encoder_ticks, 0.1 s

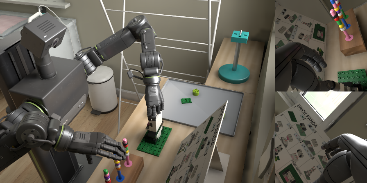R joints 147 78 -111 115 101 -61 17, 471 -281 285, 31 14 -94, 85 40 34, 81, tips 13 -10 103, 18 89 104, 3 90 105, -11 90 102, -24 88 86. L joints 122 38 -105 107 114 -51 5, 473 28 163, -2 -1 -100, -47 88 0, 25, tips 13 -21 104, 20 -59 105, 5 -58 105, -8 -34 55, -18 -33 50. Torso joints 506. Base. Camera 771 -652 854, -36 70 -61, 91 40 -8
3723,2931,785,3355,3198,1349,2239,81,13,-10,103,18,89,104,3,90,105,-11,90,102,-24,88,86,3434,2477,856,3262,3344,1463,2101,25,13,-21,104,20,-59,105,5,-58,105,-8,-34,55,-18,-33,50,506,0,0,2048

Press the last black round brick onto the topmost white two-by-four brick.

3725,2933,787,3357,3198,1348,2239,81,13,-10,103,18,89,104,3,90,105,-11,90,102,-24,88,86,3451,2476,881,3241,3371,1431,2092,27,13,-18,105,20,-59,105,5,-58,105,-8,-34,54,-17,-33,50,506,0,0,2048
